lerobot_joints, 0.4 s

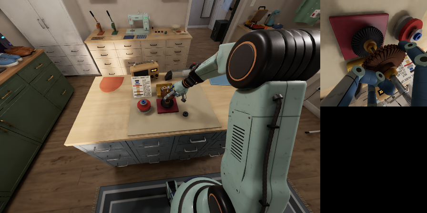R joints 5 27 101 45 41 -97, 558 66 136, 26 44 -86, 44 74 51, 83, tips 0 27 98, 56 28 149, -55 25 149. Torso joints 300. Base. Head -6 51. Camera 46 202 667, 62 -7 -78, -11 -99 0
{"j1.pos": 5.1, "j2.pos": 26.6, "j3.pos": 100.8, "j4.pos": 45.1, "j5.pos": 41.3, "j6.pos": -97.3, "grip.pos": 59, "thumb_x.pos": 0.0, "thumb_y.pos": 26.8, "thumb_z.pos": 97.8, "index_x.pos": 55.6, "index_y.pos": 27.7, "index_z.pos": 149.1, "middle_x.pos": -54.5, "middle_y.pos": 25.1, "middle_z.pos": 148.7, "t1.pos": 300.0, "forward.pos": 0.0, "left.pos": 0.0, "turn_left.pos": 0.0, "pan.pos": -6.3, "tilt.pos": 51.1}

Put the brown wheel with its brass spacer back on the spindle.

{"j1.pos": 5.0, "j2.pos": 31.1, "j3.pos": 102.2, "j4.pos": 50.6, "j5.pos": 37.2, "j6.pos": -104.2, "grip.pos": 48, "thumb_x.pos": 0.0, "thumb_y.pos": 26.8, "thumb_z.pos": 97.8, "index_x.pos": 39.3, "index_y.pos": 25.1, "index_z.pos": 150.0, "middle_x.pos": -38.1, "middle_y.pos": 22.7, "middle_z.pos": 149.1, "t1.pos": 300.1, "forward.pos": -0.2, "left.pos": -0.1, "turn_left.pos": 0.0, "pan.pos": -6.3, "tilt.pos": 51.1}
